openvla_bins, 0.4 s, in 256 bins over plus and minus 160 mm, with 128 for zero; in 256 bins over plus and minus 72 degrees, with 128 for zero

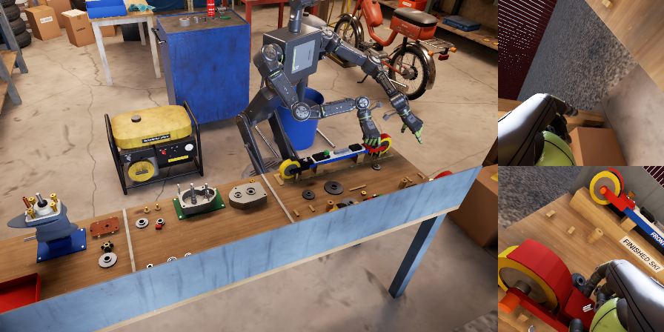R 603 -99 1733, 1 77 64, 41 58 -71, 18, tips 18 24 107, 18 68 108, 6 45 63, -10 43 56, -22 41 51. L 871 -158 1855, 34 57 74, -51 -55 66, 72, tips 16 13 123, 16 -106 124, 6 -43 75, -10 -40 66, -21 -39 60. Base. Camera 1089, 1 -77 -64

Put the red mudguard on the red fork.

128 128 128 128 128 128 7 128 126 129 127 130 129 128 128 128 128 128 128 128 128 128 128 128 128 128 128 128 180 128 125 130 128 130 128 128 128 128 128 128 128 128 128 128 128 128 128
